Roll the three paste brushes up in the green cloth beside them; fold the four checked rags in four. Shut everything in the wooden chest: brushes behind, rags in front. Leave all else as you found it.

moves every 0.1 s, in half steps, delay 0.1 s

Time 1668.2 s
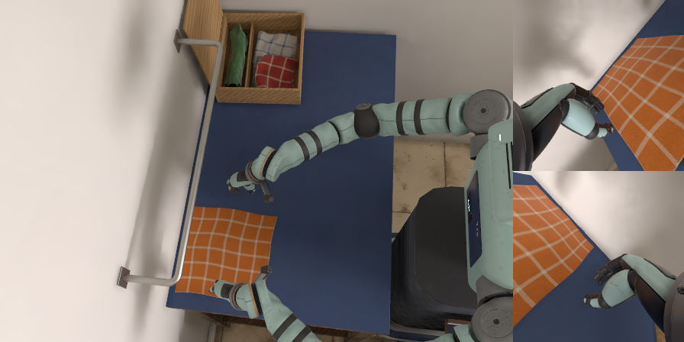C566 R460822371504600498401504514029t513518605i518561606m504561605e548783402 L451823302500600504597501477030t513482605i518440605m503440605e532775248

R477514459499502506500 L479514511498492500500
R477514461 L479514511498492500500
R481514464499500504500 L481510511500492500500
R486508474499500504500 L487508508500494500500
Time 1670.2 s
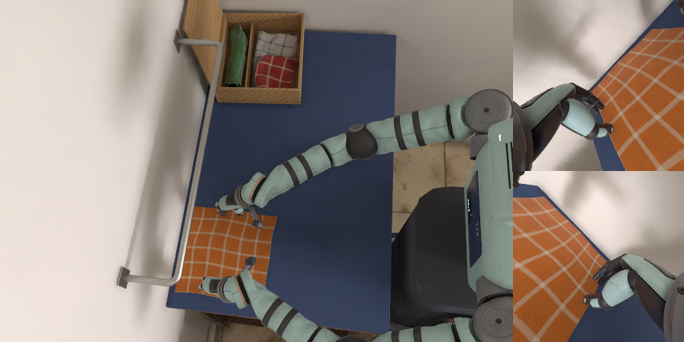C566 R452829359500600497401500515029t513518605i518561606m504561605e544778388 L444828305501600504599500485030t513482605i518440605m503440605e529776260

R500516502 L500516500
R501520504 L498518500
R502518502 L498518500
R502512502 L502514502
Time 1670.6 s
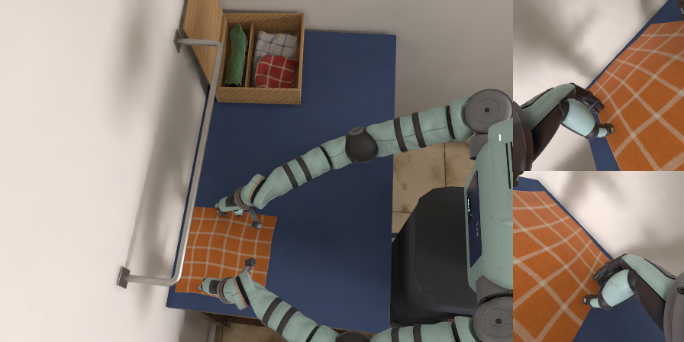C566 R451833359500600497401500515029t513518605i518561606m504561605e544778385 L443833305501600504599500485030t513482605i518440605m503440605e529777263

R504508501 L502510502
R504506501 L502506502
R506504501 L504502501
R506502501t500500499 L504502499
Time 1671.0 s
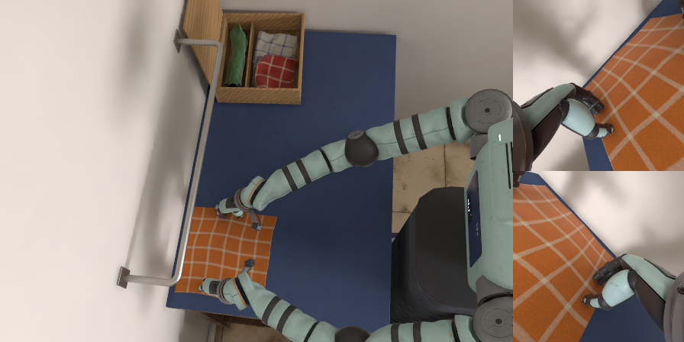C566 R451836359500600497401500514030t513518605i518561606m504560605e543777383 L443836306501600504599500485030t513482605i518440605m503440605e529777265

R506504501
hold
hold
Rm499501501
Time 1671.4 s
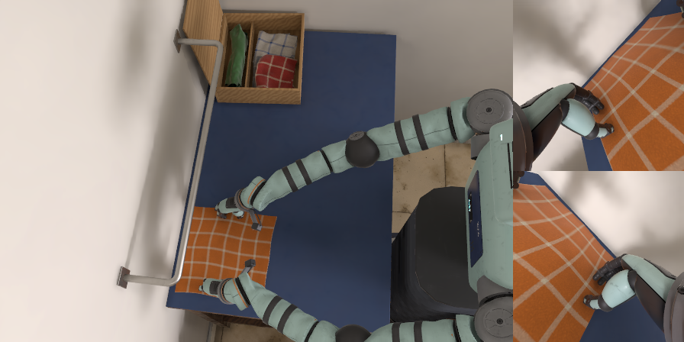C566 R451836359499600497401500515030t513518604i517561605m503560605e543777382 L443836306500600504599500485030t513482605i518440605m503440605e529778265

hold
Rt500502501i500497500m500498501 Lt500496500i500503500m500502500
Rt500504501i500494500m500496501 Lt500494500i500505500m500505500
Rm500496500 Li500505500
Rt500506500i500494500m500495500 Lt500495500i500505500m500504500
Rt500507499i500494500m500495500 Lt500495500i500505500m500504500
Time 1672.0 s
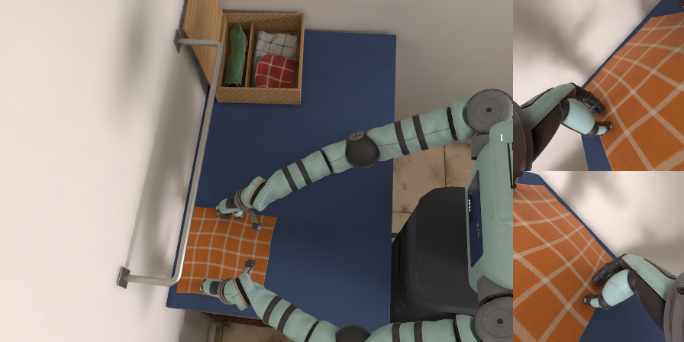C566 R451836359500600497401500514022t512520605i517554606m503555605e543777382 L443836305500600504599500485018t513476605i518446605m503445605e529778265

Rt501507499i500494500m500495500 Lt500495500i500505500m500504500
R504504503t501507499i500494499m500495500 Lt499495500i500505500m500504501
Ri500494500m500496500 Lt499495500i500506500m500504501
Rt500504500i500494500m500496500 Lt500494500i500506500m500505500
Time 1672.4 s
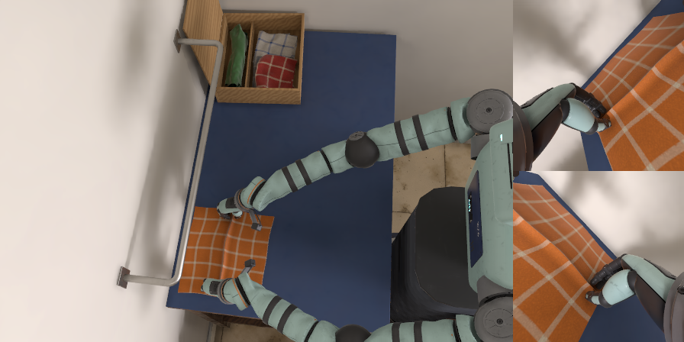C566 R451836359499600497401500514010t513526604i517548605m503550605e543777382 L443836306501600504599500485009t513471605i518451606m504449605e529777265

Rt500504500i500495500m500496500 L504500499t500494500i500506500m500505500
Rt500504500i500494499m500496500 Lt500494500i500506500m500505500
Rt500504500i500494498m500496500 Lt500493500i500507499m500505500
Rt500505500m500496500 Lt500492499i500507498m500505500
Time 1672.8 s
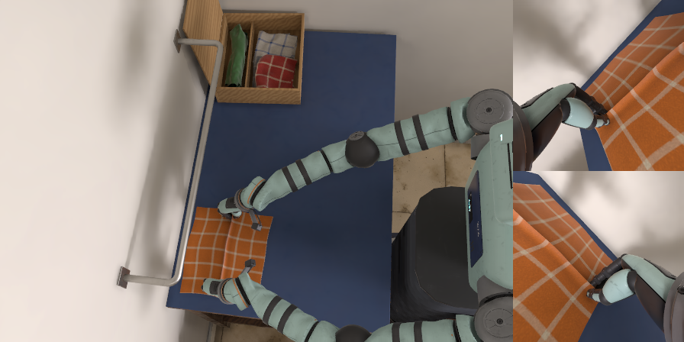C566 R451836359499600497401500514001t513530605i518542605m503545605e543777382 L443836306500600504599500485000t513467606i518455606m504455606e529777265

Rt500505500i500496499m500496500 Lt500495499i500504499m500506500
Rt500501500m500495500 Lt500496498m500506499
Rt500500499m500495500 Lt500489497i499506498m500502498
Rt500507498i499497499m500498499 Lt501483496i499509497m500502498
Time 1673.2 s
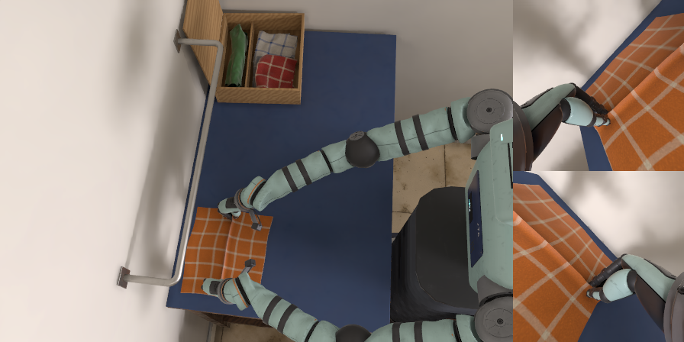C566 R451836359499600497401500514000t513528605i518541605m503541606e543776382 L443836306500600504599500485000t513468606i518456606m503457606e529777265

Rt500512497i499495498m500498498 Lt501479494i498511496m500503498
Rt501517495i499493497m500498498
hold
Lm501505497
hold
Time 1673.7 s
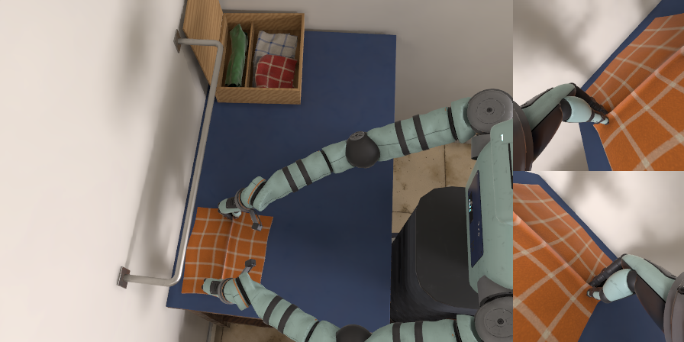C566 R451836359500600497401500514000t513531605i518542605m503542605e543777382 L443836306500600504599500485000t512466606i517455606m503456606e529777265

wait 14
R504502503t501517494i499490496m501496498 L502498500t502479493i499514495m500506497
R504498503 L502494500
R504492503 L502490500t503478493
R506484503 L504482499m501506497
R508476501t501517494 L506476499
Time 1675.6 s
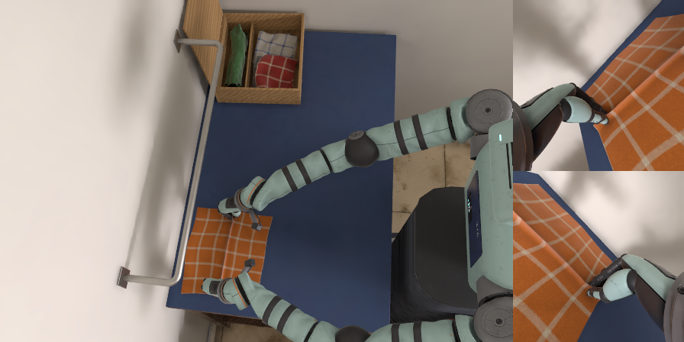C566 R451835359500600497401500515000t513531605i519542606m504542605e543778384 L442835306501600504599500485000t511466606i516455606m502456606e529777264

R508474501 L506474499
R508476501 L506476499
R508476501 L506476501
R508474501 L508474501
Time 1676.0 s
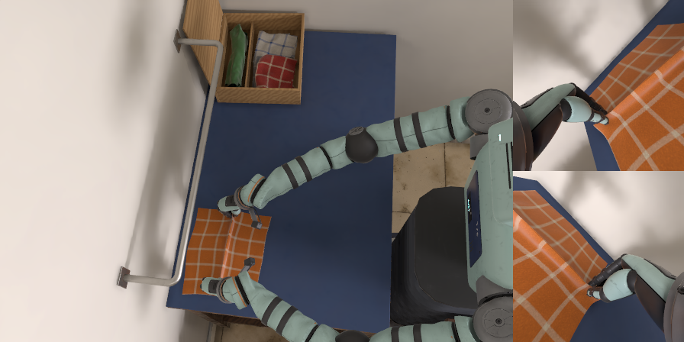C566 R452830359500600497401500515000t513531605i519542606m504542605e544778387 L443830305500600504599500485000t511466606i516455606m503456606e529776261

R510470503 L512470500
R512466502 L516466500500498500500
R514464500500498500500 L518464500
R516464500 L516462500
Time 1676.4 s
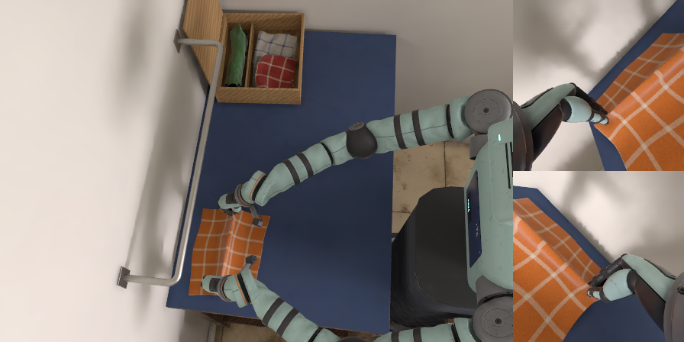C566 R453824359500600497401500514000t513531605i519542606m504542605e544779391 L445824306500600504599500486000t512466606i516455606m503456606e529775257

R516464500e498494516 L516462502500498500500e496484488
R514464500500498500500 L516464502
R514464502 L518464502
R514464502 L518464502
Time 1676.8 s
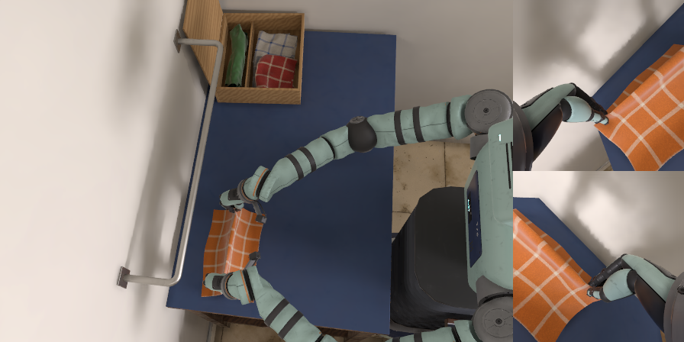C566 R456817359499600497401500513000t513531605i519542606m504542605e545779395 L448817306500600504599501487000t511466606i516455606m503457606e529772252

R518464502 L520464501500498498500
R525468505 L527468505
R531472508500498500500 L534472510
R540476513 L540476513
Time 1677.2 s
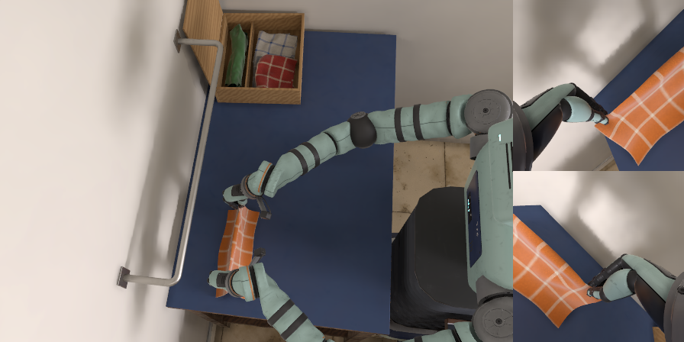C566 R460810360499600497401499513000t513531605i519542606m504542605e546781400 L453810307500600504599500488000t511466606i516455606m503457606e529770249

R544478514 L546478514
R546480514 L546480514
R548480514500500498500 L546480514
R546480516 L546480514
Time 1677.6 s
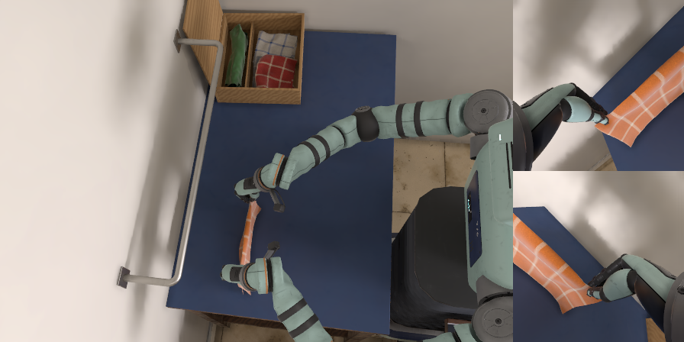C566 R471805363499600497401499512000t513531605i519542606m504542605e550785406 L464805310500600504599500488000t511466606i516455606m503456606e531770245

R546482514 L546478514
R546482516 L546480516
R546482516 L546482516
R548484516e517508526 L548484516
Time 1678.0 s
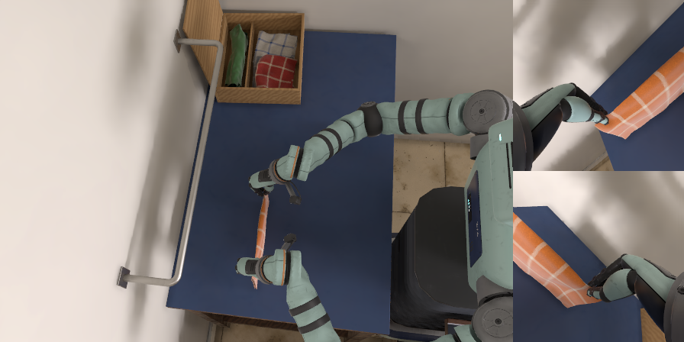C566 R479802366499600497401499512000t513531605i519542606m504542605e555789411 L473802313500600504599500488000t511466606i516455606m503456606e531770243

R551488518 L549486518
R551492520 L551492518
R551494518 L551494520
R553496519 L553496519
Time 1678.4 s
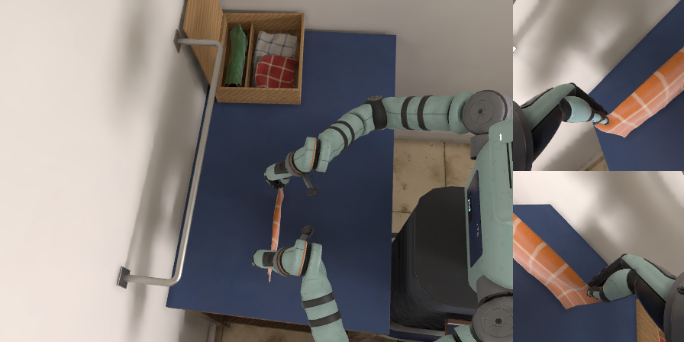C566 R490800370499600497401499512000t513531605i519542606m504542605e560792418 L483800317500600504599500488000t511466606i516455606m503456606e531769243

R553496519 L553496519
R551496520 L551496520
R551496520 L551496520
R553498519 L553494519
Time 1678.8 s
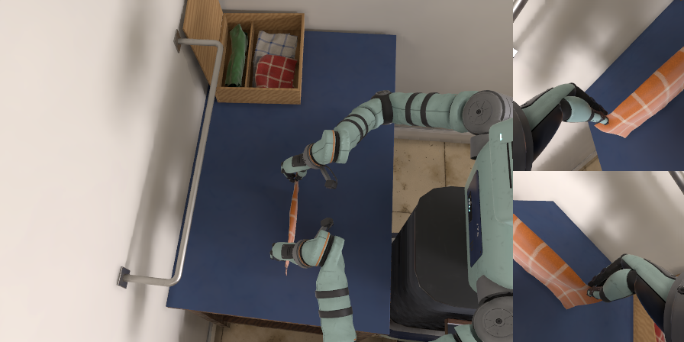C566 R501800375499600497401499512000t513531605i519542606m504542605e566795424 L494800322500600504599500488000t511466606i516455606m503456606e531770245

R553498519 L553494519
R551496520 L551496520
R551496520 L551496520
R549496518 L549494518
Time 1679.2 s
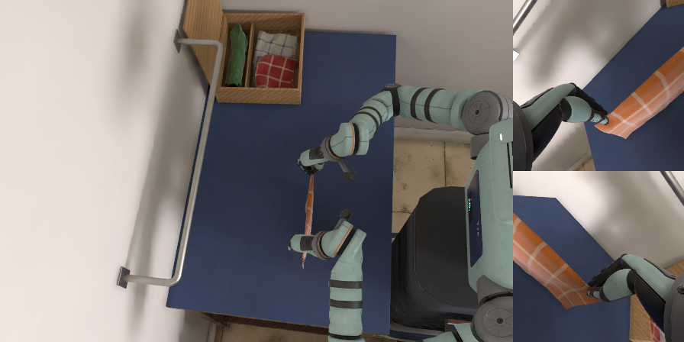C566 R512799379499600497401499512000t513531605i519542606m504542605e573796430 L506799326500600504599500488000t511466606i516455606m503456606e529768249

R544496516 L544496516
R534496512e520502516 L534496512
R523498507 L523496507
R512498502 L512498502500500500500
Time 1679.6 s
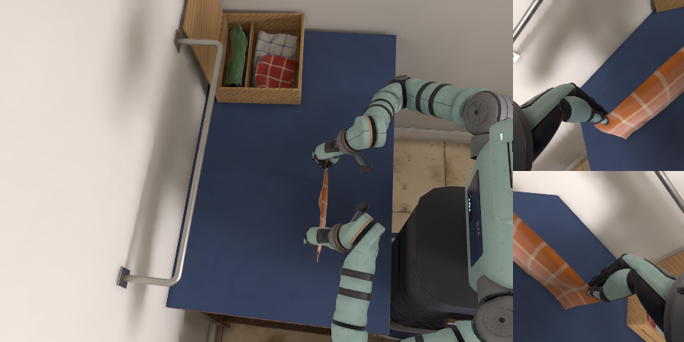C566 R521799383499600497401499512000t513531605i519542606m504542605e578796435 L514799330501600504599500488000t511466606i516455606m503456606e528767252

hold
L502496498
hold
hold
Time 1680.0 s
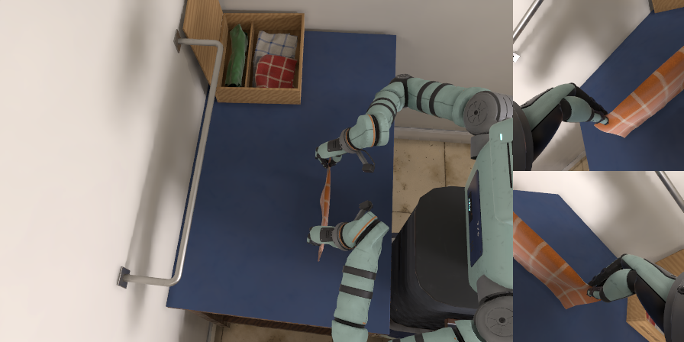C566 R521799383499600497401500512000t513531605i519542606m504542605e578795435 L515799330500600504599500488000t511466606i516455606m503456606e527767252

hold
R500496498
L502498498
hold
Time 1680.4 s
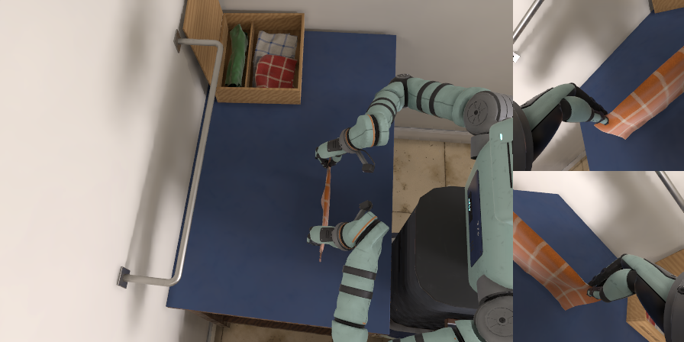C566 R521799383500600497401500512000t513531605i519542606m504542605e578795435 L515799330500600504599500488000t511466606i516455606m503456606e528767252

hold
hold
hold
hold
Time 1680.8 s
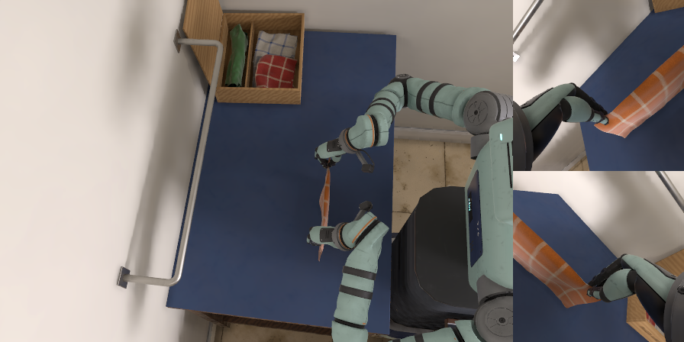C566 R521799383500600497401500512000t513531605i519542606m504542605e578795435 L515799330501600504599500488000t511466606i516455606m503456606e528767252

hold
hold
hold
R502500498499500496500 L500500498499500496500
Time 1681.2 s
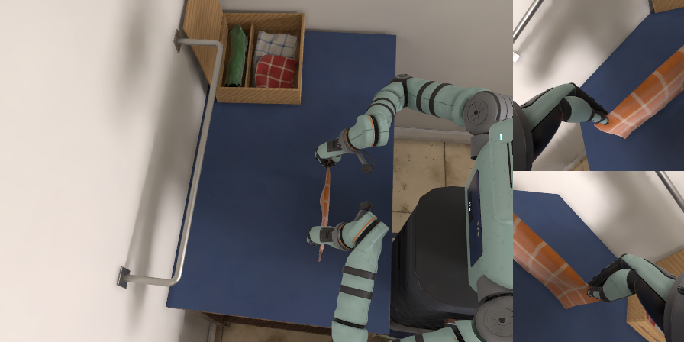C566 R521799383500600497401500512000t513531605i519542606m504542605e578795435 L515799330501600504599500488000t511466606i516455606m503456606e528767252

R500506498499500492500 L500506498499500494500
R496512501498500488500 L496514501498500488500
R494518501498500486500 L494520501498500484500
R490522499498500484500 L490522499498500482500
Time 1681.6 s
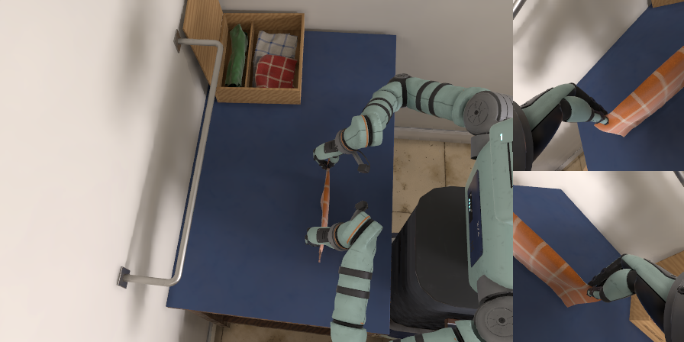C566 R520803383508600496401509512000t513531605i519542606m504542605e577795435 L514802330509600502599491488000t511466606i516455606m503456606e528768252

R484524500498500482500 L484524500498500484500
R480524503498500484500 L480524503498500484500
R476522503498500486500e489510479 L476522503498500486500
R474520503498500488500e487512476 L474522501498500488500
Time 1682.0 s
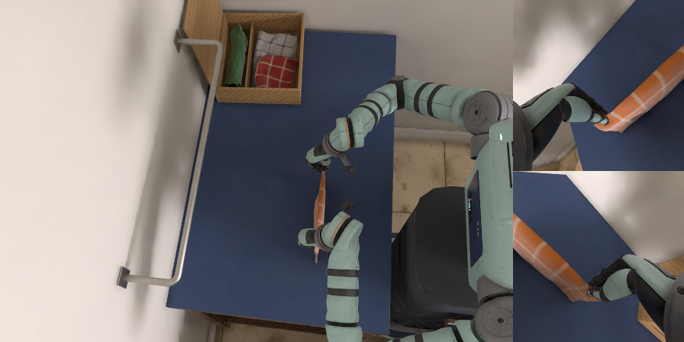C566 R516809384521598494403522512000t513532605i519542606m504542605e574795432 L509808330522598500597478488000t511466606i516455606m503456606e529771253

R472520502499500490500e485510478 L472522502499500490500
R470522502499500492500 L470522504499500492500
R470522502499500492500 L470520504501500492500
R470520504499500492500 L470520502501500492500
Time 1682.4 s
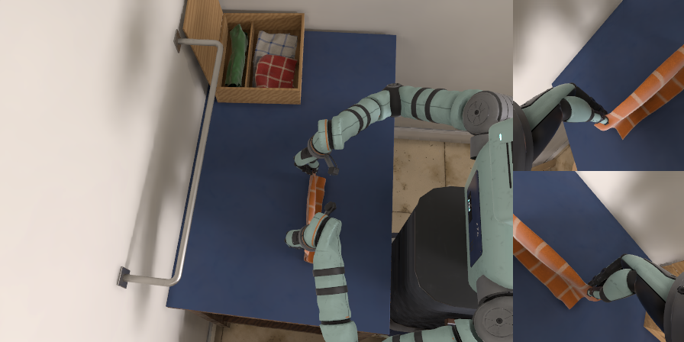C566 R509814384529595493405530512000t513532605i519542606m504542605e571797427 L502814331530595500595470488000t511465606i516455606m503456606e529775256

R470520504499500492500 L470522502499500492500
R472520504499500492500 L470522504499500492500
R472520502499500492500 L472520504499500492500t503479493
R472520504499500494500 L474520501499500492500
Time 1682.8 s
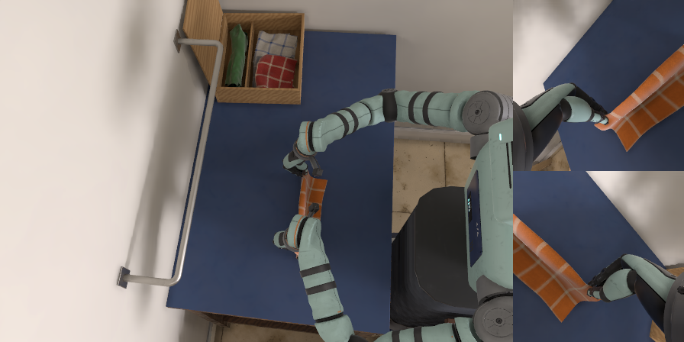C566 R502819385536593492408537511000t513532605i519542606m504542605e567796423 L496819332537593499592463489000t511465606i516455606m503456606e529776260

R474520503499500494500 L474520503499500494500
R476518503499500494500 L474518503499500496500
R476518503499500496500 L476518501499500496500
R476518501499500496500 L476518501499500494500
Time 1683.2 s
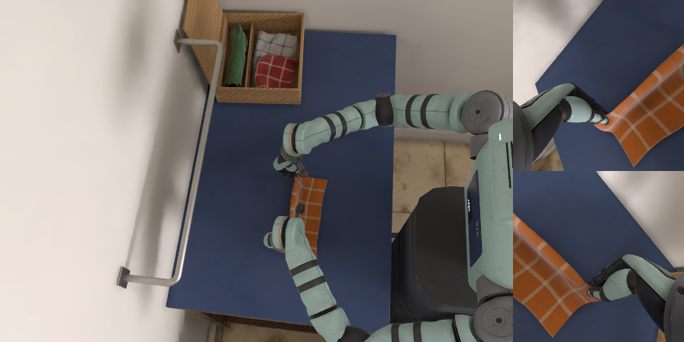C566 R495825386541591491410542511000t513532605i519542606m504542605e564795419 L489825333542591498590458489000t511465606i516455606m503456606e529777265

R476518503501500496500 L476518503499500494500
R476518503501500496500 L476518503499500496500
R478516503499500496500 L478516501499500496500
R480514501499500496500 L480516503499500496500
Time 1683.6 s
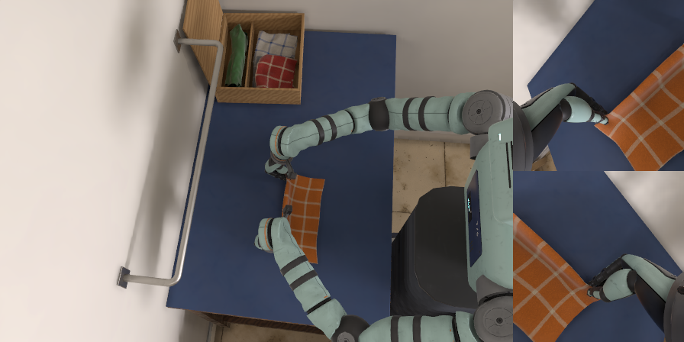C566 R491829387545589491412546511000t513532605i519542606m504542605e560793415 L484829333546589497588454489000t511465606i516455606m503456606e529777271

R480512501499500496500 L480514503500498498500
R482512502 L482512500500498498500
R486510502500500498500 L484510502500500498500
R488508502 L486508500500500498500
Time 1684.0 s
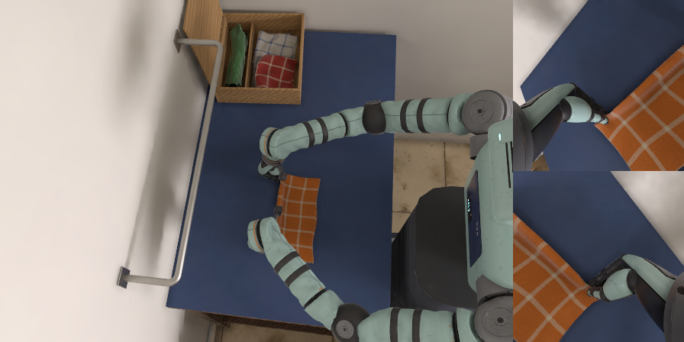C566 R486833387548587491413549510000t513532605i519542606m504542605e556791412 L479832334549587497587451490000t511465606i516455606m503456606e529776278

R488506502500500498500 L490506499
R492504501 L494504499500500500500
R496500499 L496502501
R500498498 L500498500500500500500
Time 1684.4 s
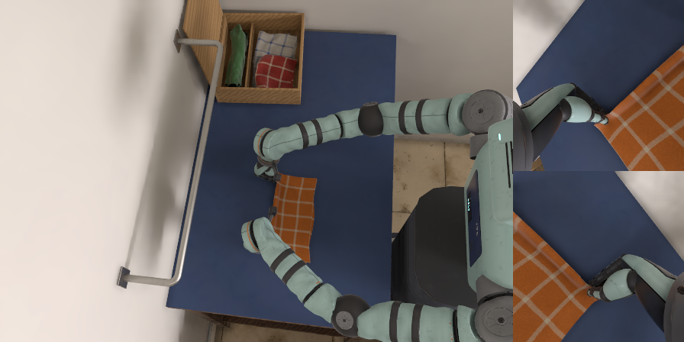C566 R484834387549587490414550510000t513532605i519542606m504542605e554789410 L477834334550587497586450490000t511465606i516455606m503456606e529776282

hold
L504496498
R502496500
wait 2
Rt501514495i498492496m500497498 Lt503482494i501512495m501504497
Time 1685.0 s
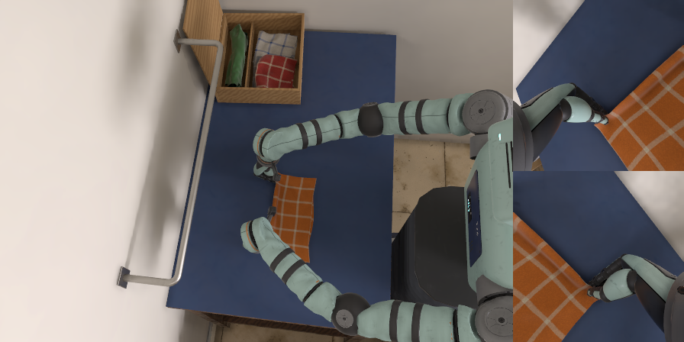C566 R483834388549587490414550510000t513532605i519542606m504542605e554789410 L477834334550587497586450490000t511465606i516455606m503456606e529776282

Rt500504498i499502500m500505500 L502496498t502494498i501502499m501497499
R502496500t500492499i499512500m500513500 Lt501509499i501492499m500489499
Rt500488500i500514500m500513500 Lt501513499i499488499m500488500
Rt500487500i500514499m500512500 Lt500516498i500487499m500489500
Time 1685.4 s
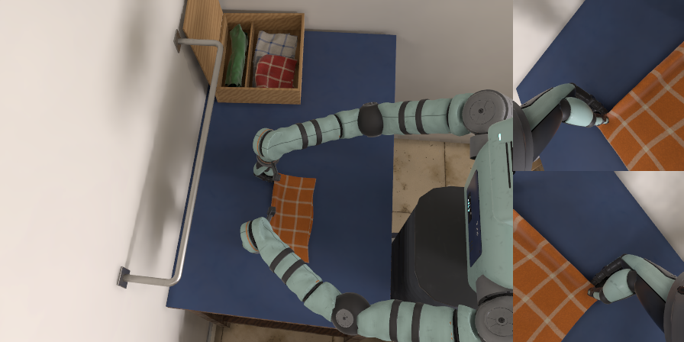C566 R483834388549587490414550510012t513527604i518551606m504553605e554789410 L477834334550587497586450490009t513470605i518449606m503447605e529775282

Rt500493500i500508499m500506500 Lt500510499i500493499m500495500
Rt500497500i500503500 Lt500504500i500498500
hold
Ri500501501m500502501 L502496500
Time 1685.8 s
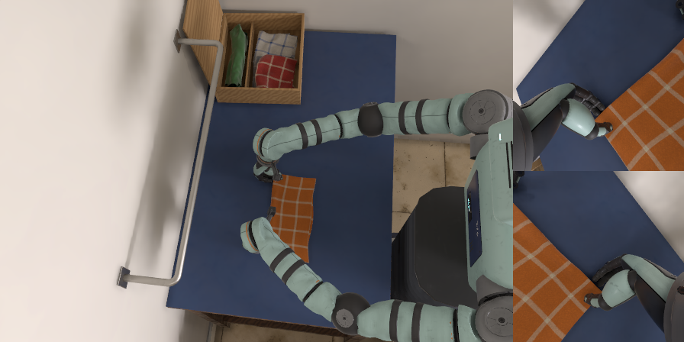C566 R483834388549587490414550510025t513520604i518558605m504558605e554789410 L477834334550587497586450490025t513479604i518442605m503442605e529775282

R500496498
Ri500502500 L502494500
R500496500i500502500m500501500 L500494498
R500494500 L498494498
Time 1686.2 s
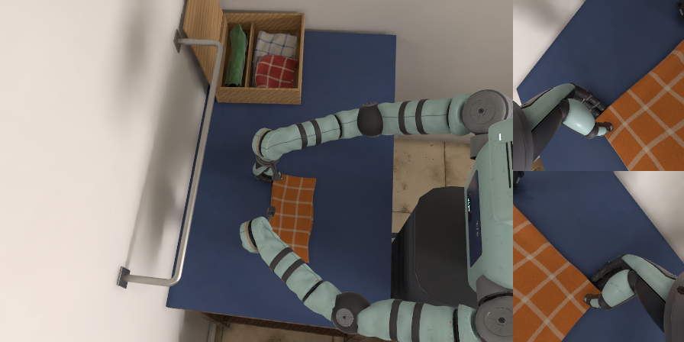C566 R483834388549587490414550510026t513520604i518559605m504558605e553789409 L476834334550587497586450490024t513479605i518442605m503442605e529775282

R498494500 L498492500
R494490499500500502500 L496490501500500502500
R492486499501500504500i500499500 L494488499501500504500
R492486501501502504500 L492486499501500506500
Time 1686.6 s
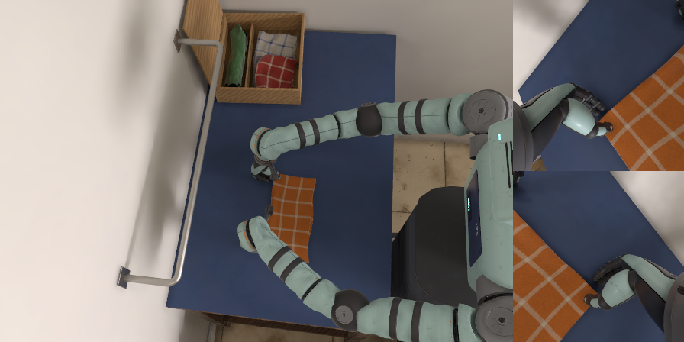C566 R481833388548587491413549510027t513520604i518559605m503559605e552787409 L474833335549587497587451490024t513479605i518442605m503442605e529774284

R492486501501502506500 L492486499501500506500
R492484501501500506500 L492484499501500506500
R494482501501500508500 L494480499501500508500
R496476499502500512500 L498476500501500510500
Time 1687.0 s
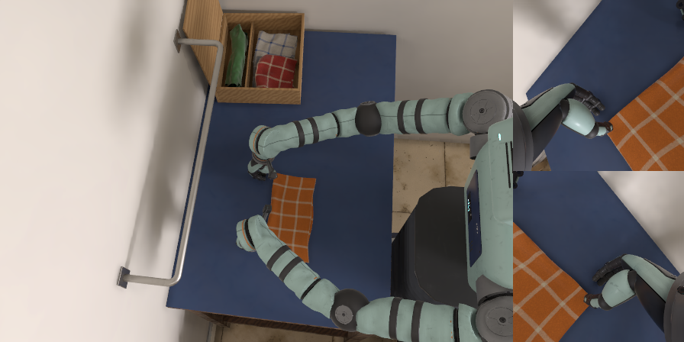C566 R479830388544589491411545511026t513520604i518558605m503559605e552787410 L472830335544590498589456489024t513479605i518442605m503442605e528773283

R498470498502500514500 L500472498502500514500
R500470500502500512500 L502470498502500514500
R502474500502500512500 L502474498504500512500
R502482498501500508500 L502482498
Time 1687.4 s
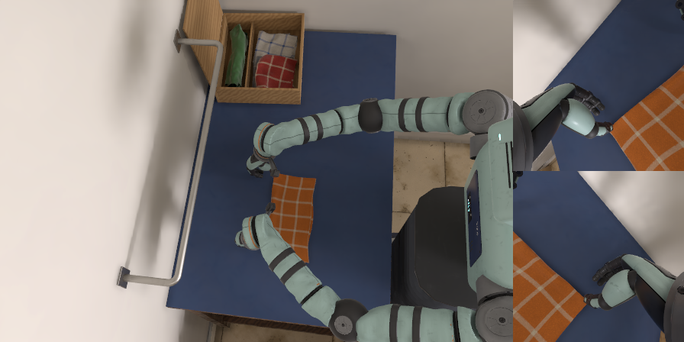C566 R478825388535594492407535512026t513520604i518558605m503559605e554788413 L471825335535594499593465489024t513479605i518442605m503442605e527773277

L502492498500500502500
R502496500 L502496500
hold
hold
R506494497500494502500t500494500i500506500m500505500 L505494493500502502500
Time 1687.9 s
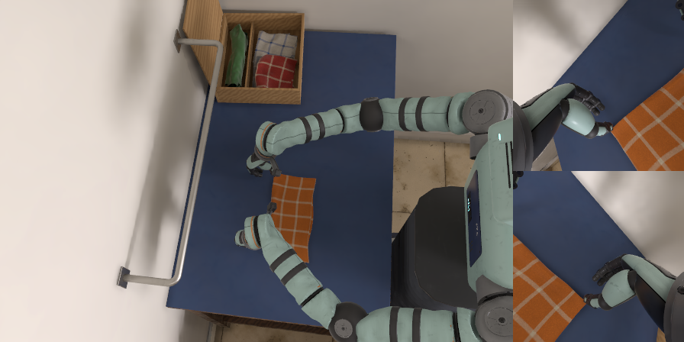C566 R477824388534594492407534511026t513520604i518558605m503559605e554788413 L471824335535594499593466489024t513479605i518442605m503442605e527773276

R509494493501486504500t500489500i500512500m500511500 L508492487501504504500
R513492488499480506500t500484500i500516500m500516500 L513488478503508508500
R514490486499474506500t500485500i500515500m500515500 L514486470503510510500
R516490484499468506500 L514484468501512508500
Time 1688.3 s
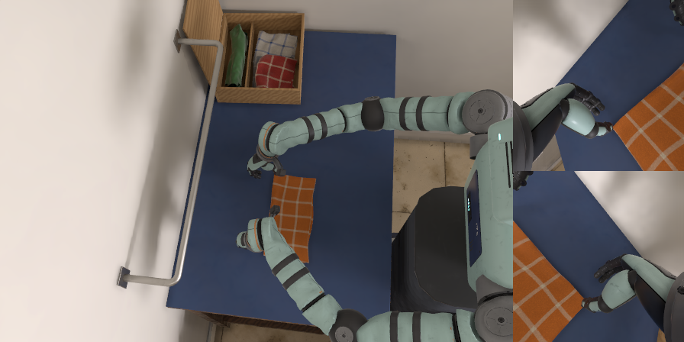C566 R479823387531595496405531500051t512508605i518572606m503572605e556789415 L472823332530595499594470484024t513479605i518442605m503442605e528775268

R518490484499468508500 L514484468501512508500
R518490486499470508500 L516484468503512510500
R518490486499468506500 L516484468503510510500
R516490486497468506500 L514484468503510508500
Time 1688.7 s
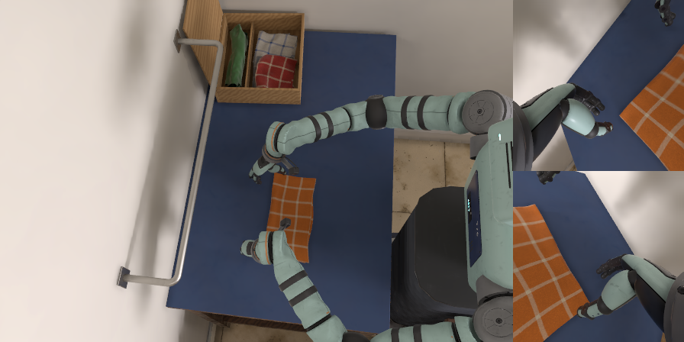C566 R482822384526597503406526477066t512500604i518579605m503579605e559791417 L475820325523597498594478475024t513479605i518442605m503442605e530776256

R516490486497470508500 L514484468501512508500
R518490486499468508500 L516486470501512510500
R518490486499468506500 L516484470503512510500
R518492486499470506500 L514484468503512508500
